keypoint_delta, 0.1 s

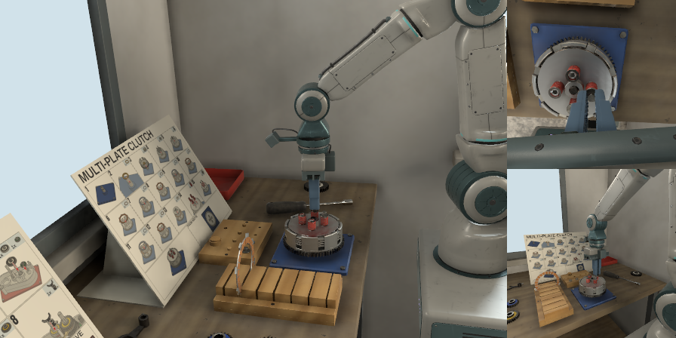R 107 471 1022, 1 100 0, 13 0 99, 9. Base. Camera 1402, -2 35 94, 100 6 0

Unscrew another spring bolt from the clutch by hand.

R499500499513500512490500492 B500500500
